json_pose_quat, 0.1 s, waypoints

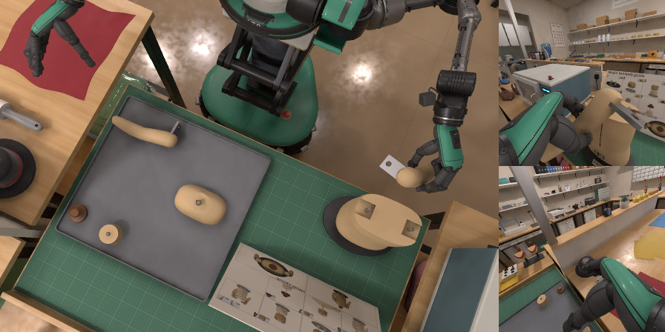R 499 -296 360, 60 43 -67, 57 -82 -1, 96, tips 15 -12 123, 21 106 124, 4 106 125, -13 107 122, -28 104 102. L 378 515 275, 60 -19 -78, -59 -76 -27, 30, tips 15 -24 124, 23 -69 126, 6 -68 125, -10 -42 56, -22 -41 51. Base. Camera 683 234 1187, -18 -8 -98, -42 91 0
{"right": {"position": [0.499, -0.296, 0.360], "rotation": [0.125, -0.873, -0.274, -0.385], "gripper": 0.096, "thumb": [0.015, -0.012, 0.123], "index": [0.021, 0.106, 0.124], "middle": [0.004, 0.106, 0.125], "ring": [-0.013, 0.107, 0.122], "little": [-0.028, 0.104, 0.102]}, "left": {"position": [0.378, 0.515, 0.275], "rotation": [0.021, -0.878, 0.344, -0.333], "gripper": 0.030, "thumb": [0.015, -0.024, 0.124], "index": [0.023, -0.069, 0.126], "middle": [0.006, -0.068, 0.125], "ring": [-0.010, -0.042, 0.056], "little": [-0.022, -0.041, 0.051]}, "base": [0.000, 0.000, 0.000]}

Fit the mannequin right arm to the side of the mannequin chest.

{"right": {"position": [0.499, -0.297, 0.360]}, "left": {"position": [0.382, 0.543, 0.272], "rotation": [0.033, -0.874, 0.312, -0.372], "gripper": 0.017, "thumb": [0.018, -0.058, 0.112], "index": [0.022, -0.051, 0.121], "middle": [0.006, -0.054, 0.119], "ring": [-0.010, -0.041, 0.057], "little": [-0.022, -0.042, 0.051]}}
